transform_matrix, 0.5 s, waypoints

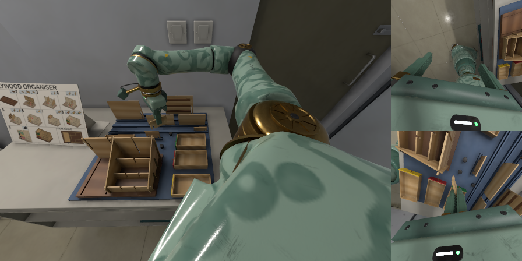R 424 -342 200, 2 2 -100, 90 -44 1, 3. L 402 219 361, 0 0 -100, 0 -100 0, 110. Base. Head -62 46. Camera 109 -71 542, 33 -61 -72, -88 -48 0
right matrix: 0.442 0.897 0.021 0.424 0.897 -0.442 0.020 -0.342 0.027 0.010 -1.000 0.200; gripper: 0.003
left matrix: 1.000 0.000 -0.002 0.402 0.000 -1.000 0.001 0.219 -0.002 -0.001 -1.000 0.361; gripper: 0.110
base: 0.000 0.000 0.000
head: -1.075 0.800

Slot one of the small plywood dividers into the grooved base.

right matrix: 0.077 0.997 0.012 0.436 0.997 -0.077 0.017 -0.226 0.018 0.010 -1.000 0.207; gripper: 0.000
left matrix: 1.000 0.000 -0.003 0.402 0.000 -1.000 0.000 0.219 -0.003 0.000 -1.000 0.361
